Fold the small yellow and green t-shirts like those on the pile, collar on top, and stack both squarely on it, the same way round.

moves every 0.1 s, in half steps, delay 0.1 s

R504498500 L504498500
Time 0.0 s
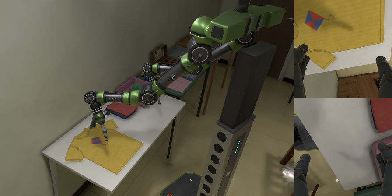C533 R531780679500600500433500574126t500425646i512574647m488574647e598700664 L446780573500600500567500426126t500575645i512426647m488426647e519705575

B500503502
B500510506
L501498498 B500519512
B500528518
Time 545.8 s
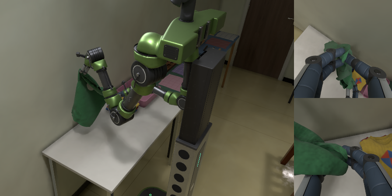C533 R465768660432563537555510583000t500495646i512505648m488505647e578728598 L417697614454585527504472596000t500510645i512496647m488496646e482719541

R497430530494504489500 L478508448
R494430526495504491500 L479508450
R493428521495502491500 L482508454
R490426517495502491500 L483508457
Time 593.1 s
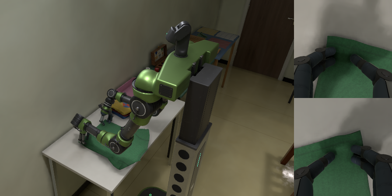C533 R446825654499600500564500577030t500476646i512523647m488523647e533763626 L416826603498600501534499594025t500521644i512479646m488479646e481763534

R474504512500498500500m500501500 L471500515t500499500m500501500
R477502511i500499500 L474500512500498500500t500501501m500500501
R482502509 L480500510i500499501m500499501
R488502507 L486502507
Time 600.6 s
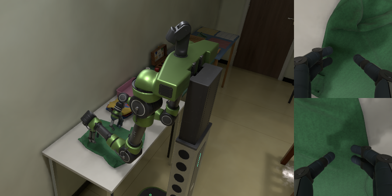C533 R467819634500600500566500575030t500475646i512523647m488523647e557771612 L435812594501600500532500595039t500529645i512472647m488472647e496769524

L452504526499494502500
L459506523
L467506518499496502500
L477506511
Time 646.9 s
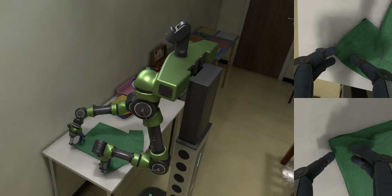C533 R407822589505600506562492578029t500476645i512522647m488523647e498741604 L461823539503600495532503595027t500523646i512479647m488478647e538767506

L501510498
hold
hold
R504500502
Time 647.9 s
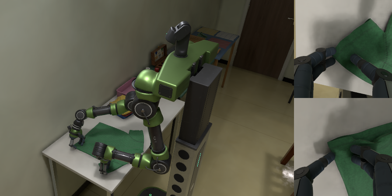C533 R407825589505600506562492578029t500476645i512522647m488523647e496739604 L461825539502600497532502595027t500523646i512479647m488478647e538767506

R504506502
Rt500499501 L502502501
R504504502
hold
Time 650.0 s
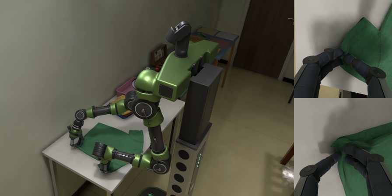C533 R406825589505600506562492578002t500489646i512508647m488509647e496738604 L461825539502600497532502595000t500509645i512493647m488492647e538767506

Rt500506499i500494499m500493499 Lt500496500i500506499m500506499
Rt500505499i500493499m500493499 Lt500493497i500506497m500507497
Rt500510495i500491496m500492496 L501504498t500484492i500514493m500515493
Rt500518491i500485493m500486493 Lt500477486i500520489m500521488
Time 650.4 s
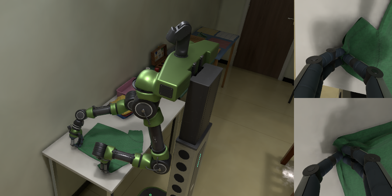C533 R406825589505600506562492578000t500491647i512505648m488505648e496738604 L461825539502600497532502595000t500508646i512495647m488495648e538767506

Rt500526485i500479489m500480489 Lt500476487m500521489
Lt500477487
hold
L502504501
R504504500
hold
hold
hold
hold
R504506500
hold
R504504500
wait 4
R506500501496500503500 L502496501496498498500
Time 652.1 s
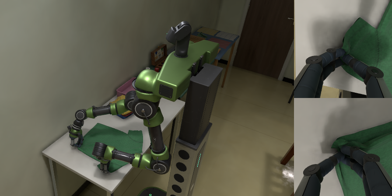C533 R406825589505600506562492578000t500495645i512505647m488503647e496738604 L461826539502600497532502595000t500507645i512496647m488496647e538767506

R506496501494498504500 L503488504492496498500
R507490503490498507500 L503476508487494499500
R506482505487500509500 L504466511485494500500
R508480506487500509500t500522487 L506456516482492500500
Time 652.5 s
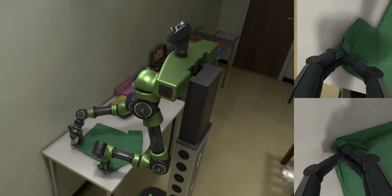C533 R407825589503600504562495579000t500495645i512504647m488503647e498741604 L461824539503600493530506595000t500507645i512496647m488496647e538767505

R507480508487500509500m500482490 L509450519481490502500
R505482509488498507500 L511448523482490505500
R504486511490498507500 L512450526487490505500
R504484511491498505500 L513452528490490507500
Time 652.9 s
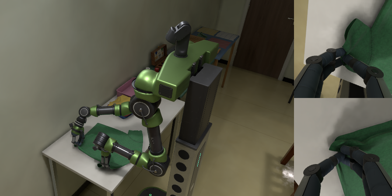C533 R407822590498600496561504579000t500495645i512504647m488503647e504747607 L461816542503598483525516595000t500507645i512496647m488496647e535768502

R506486511491498505500 L516454532495490506500
R507484514491500505500 L520456533499490506500
R506484516490500507500 L521460536501490507500
R508486517490500507500 L523464540501490507500
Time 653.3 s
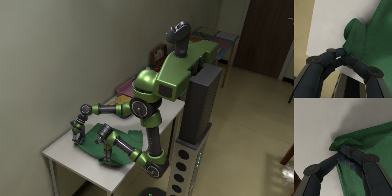C533 R408820592495599491560510579000t500495645i512504647m488503647e506749609 L463809547500598479519521596000t500507645i512496647m488496647e533768499

R508488515490498507500 L523470540501490507500
R507492512 L517480530500492504500
R504494506495500502500
hold
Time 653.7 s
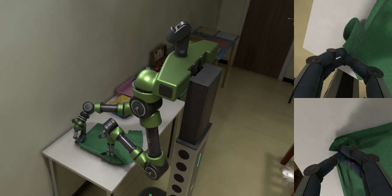C533 R408818594491599486560517579000t500495645i512504647m488503647e509751611 L467803553498598479512521597000t500507645i512496647m488496647e531768496

hold
R503498499500500500500
hold
hold
R504494506496500503500 L512492517501498503500
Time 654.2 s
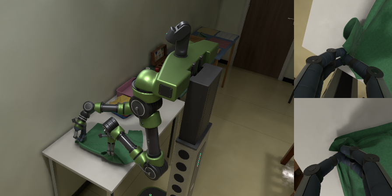C533 R408817595491598485560517578000t500495645i512504647m488503647e509751611 L467803554498598479512521597000t500507645i512496647m488496647e531768496

R506490511493500506500 L522484532500494504500
R508490517490500507500 L527484546499494506500
R509492519490500507500 L530488549
R509496519489500508500 L530496549500498504500
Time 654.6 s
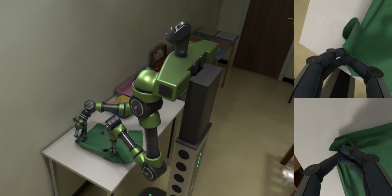C533 R409816596489598481559522578000t500495645i512504647m488503647e511752612 L470801559496598478509522597000t500507645i512496647m488496647e529768495

R510498520488500507500 L529500551500498504500
R511502518488500507500 L530506549
R511500518488500507500 L530508549500500504500
R509502518488498507500 L528514548
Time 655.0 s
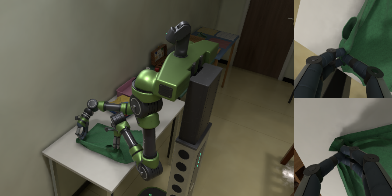C533 R410816599485595474558530576000t500495645i512504647m488503647e513754615 L474801567494597478507522597000t500507645i512496647m488496647e524769494

R509502519488498507500 L528516548500500504500
R509506518488498507500 L525524545
R509508518488500507500 L525528540500500504500
R508512515488500507500 L522536537
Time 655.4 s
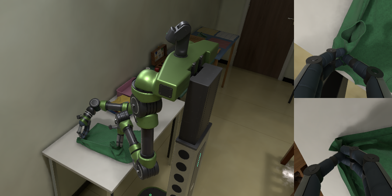C533 R411817602481593468556537574000t500496645i512504647m488503647e515755617 L478805575491597478507523597000t500507645i512496647m488496647e520769496

R507512512488500507500 L520540533502500505500
R506512511488500507500 L516546527
R505514509487498509500 L513548524500500504500
R503514508488500507500 L509546518500500504500
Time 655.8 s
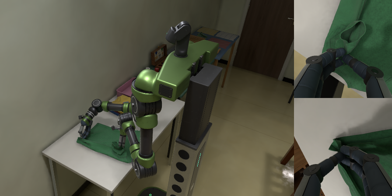C533 R412819604477589461554545571000t500496644i512504647m488503647e516755619 L481812581489597478506523597000t500507645i512496647m488496647e517770497

R501512507489500508500 L507542512
R503510504493500506500 L506534507501500503500
R504508502494500504500 L505526504
L504516502
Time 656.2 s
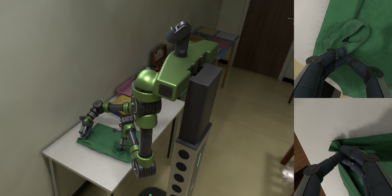C533 R412821605474586456552551568000t500496644i512504647m488503647e515754621 L482819583487597478506523597000t500507645i512496647m488496647e517770497

hold
hold
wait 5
L503500499499500502500
hold
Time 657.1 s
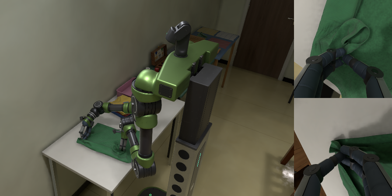C533 R412822605473585454552552568000t500496644i512504647m488503647e515754621 L482820583487597478506523597000t500507645i512496647m488496647e517770497

hold
L500498500
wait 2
R503498504
R504498506503498499500 L503500499503500499500
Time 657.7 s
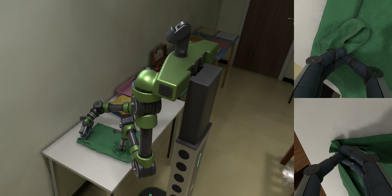C533 R412822605473585454552552568000t500496644i512504647m488503647e515754621 L482820583487597478506523597000t500507645i512496647m488496647e516770497

R507498510505498498500 L503502499504502497500
R507498512505500498500 L502502501504502497500
R510498516506500496500 L502502501504502497500
R510498516506500496500 L504502502505502498500
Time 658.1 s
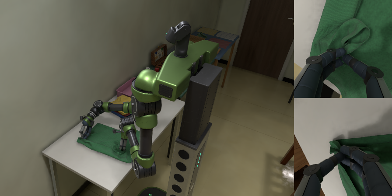C533 R413822607474586456552551569000t500496644i512504647m488503647e515754622 L482820583488597479507522597000t500507645i512496647m488496647e517770497

R509498513506500496500
R507498510 L502502501504500497500
R505500504503500499500
hold
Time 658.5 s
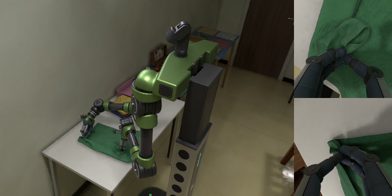C533 R414822609476588459553547570000t500496644i512504647m488503647e516755622 L483821584489598481508520598000t500507645i512496647m488496647e517770496

hold
hold
L503498499
hold
hold
R501498498
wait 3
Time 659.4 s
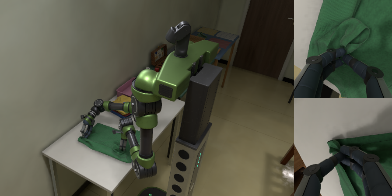C533 R414822610476588459553547571000t500496644i512504647m488503647e516755622 L483821584489598482508519598000t500507645i512496647m488496647e517770496

R502496501503500499500t500520488i500482490m500483491 Lt500478488m500519490
R502496501505500498500t500511493i500491494m500492495 L502498501503502499500t500488493i500509495m500510494
R502494501509500495500t500493499i500508499m500508499 L502498501505502498500t500504498i500494498m500494498
R501494498512500493500t500484501i500518500m500518500 Lt500515500i500488499m500489499
R501494498516500490500t500481502i500518500m500518500 L502498501506500496500t500517501i500482500m500482500
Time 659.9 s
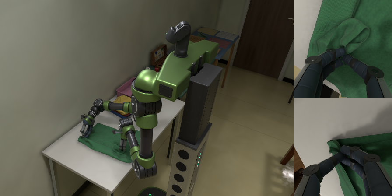C533 R414822610477589461554545572000t500495643i512505646m488505646e516755621 L483821584490598483508518598000t500507644i512495646m488495646e518770496

R498496499518500489500m500513501 L502496501506500496500t500513502i500486502
R498496499518500489500t500494501i500505500 L502496501509502495500t500504501i500493501m500492501
R499496497520500490500t500499500 L502498501509502495500
R499496497520500490500 L502498501509504495500
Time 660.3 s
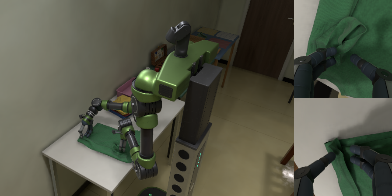C533 R414821610483594470556534576028t500477646i512522646m488522646e515754620 L483821584492599486509514599027t500523645i512479646m488479646e519769495

R497496496521500488500 L502500501507504494500m500501500
R495496496521500488500 L502500501507504494500
R495496496521500488500 L502500501506504496500
R496496494518500489500 L502498501506504496500
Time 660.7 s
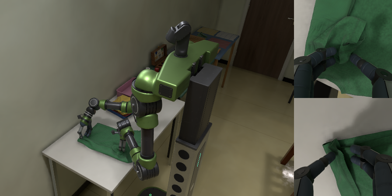C533 R413821610489598482558521579028t500477645i512522647m488522647e513753618 L483820585495599491512509599026t500522646i512479646m488479647e520769494

R496496494515500492500 L501498498506504496500
R496496494512500493500
R498498495511500496500 L503500499504502497500
hold
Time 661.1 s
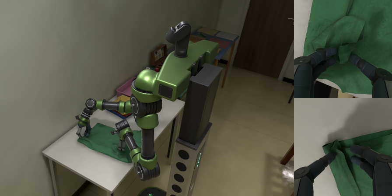C533 R412821609495599491559510580028t500477645i512522647m488522647e510751616 L483820584497600495514506599026t500522646i512479646m488479647e521769493

R503500499503500499500
hold
hold
R504498502501500498500 L503498504
R504500506504500497500 L504500506502500501500
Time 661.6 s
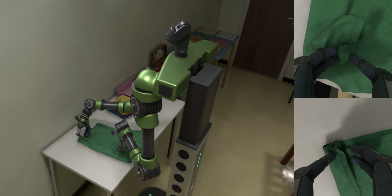C533 R412821609496600494559507581028t500477645i512522647m488522647e509751615 L483821585498600496515505599026t500522646i512479646m488479647e521769493

R507500510506500496500 L506500511503500499500
R508500515509500495500 L507500514
R511500518510500493500 L509500519505500498500
R514502522510500493500 L511502523505500498500
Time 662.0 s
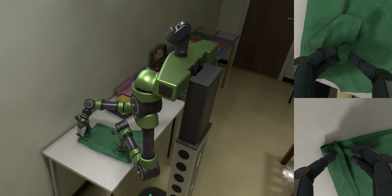C533 R413821610498600497559503581028t500477645i512522647m488522647e509751615 L483821586498600497515504599026t500522646i512479646m488479647e521769494

R515502525509500495500 L513502524505500498500
R515502525508500497500 L515502525505500498500
R514502526 L512500526506498496500
R514500526504502497500 L512500526
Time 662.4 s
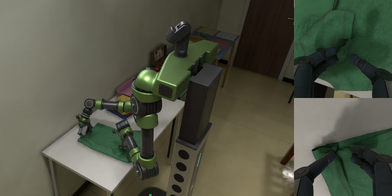C533 R415822614502600502559497581028t500477645i512522647m488522647e509751615 L485821590499600499515501599026t500522646i512479646m488479647e519769495

R514500526 L512500526505500498500
R515500525 L514500526505500498500
R514502522503500499500 L514502526506500496500
R514500522 L512502526
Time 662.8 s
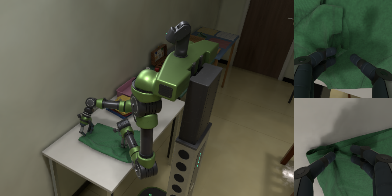C533 R417822619503600503559496580028t500477645i512522647m488522647e510752617 L487821595501600502514497599026t500522646i512479646m488479647e518770496

R512498521 L511500523504500497500
R510498520 L512498521505500498500
R508498515 L509500518
R507500510 L507500512
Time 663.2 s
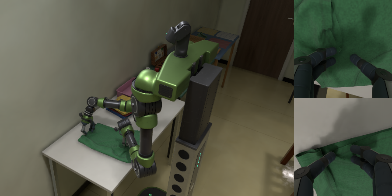C533 R419822622503600505559495580028t500477645i512522647m488522647e512753618 L489821599503600505514495599026t500522646i512479646m488479647e517770498

hold
hold
R504498502
hold
hold
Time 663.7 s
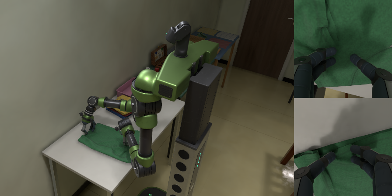C533 R420822624503600505559495580028t500477645i512522647m488522647e512753618 L489822600503600506514494599026t500522646i512479646m488479647e516770499

R503498499
R503492499 L503494499t500502500i500498500m500498500
R503482499 L503484499
R505468503497498501500 L502470496498502499500
R512452508496498503500 L499456493497502501500
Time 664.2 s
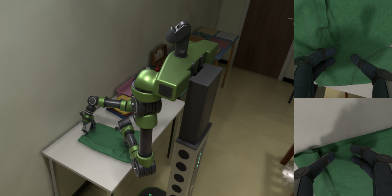C533 R420821624503600505559495580028t500477645i512522647m488522647e513753618 L490821600503600506514494599028t500524646i512478646m488478647e516770499

R526448521496500503500 L490452484495502502500
R542452537496502503500 L479460475494502504500
R557464553496502503500 L469472468494502504500
R566474562496502503500 L463482465494502504500
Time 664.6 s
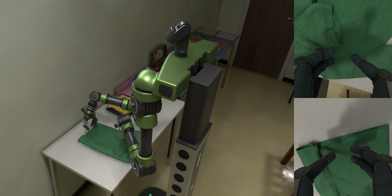C533 R423814627501600503559497581028t500477645i512522647m488522647e517756619 L488814598502600504515496599030t500524646i512477647m488477647e517770499

R571482562497502501500 L462488467495504502500
R573486561497504501500 L461492471496504503500
R575490557 L460494481
R579494552498504499500 L461494493497504501500
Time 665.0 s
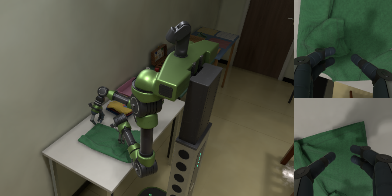C533 R434810637500600501560500580028t500477645i512522647m488522647e526761622 L481811593501600501517499599030t500524646i512477647m488477647e518770500

R584496542498504499500 L458492509497504501500
R590498529500504500500 L453494520499504502500
R595498518500504500500 L446494530499504502500
R597500510501504498500 L442494535500504500500
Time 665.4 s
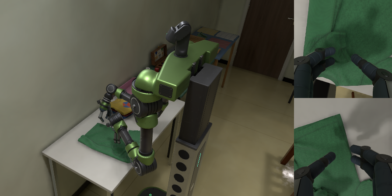C533 R448809645500600500562501578028t500477645i512522647m488522647e537765622 L474810593500600500519500598030t500524646i512477647m488477647e516771504

R596500503501504498500 L436494538500506500500
R596500498 L431496539
R596498494500504500500 L428496541500504500500
R595498489 L427496543500504500500
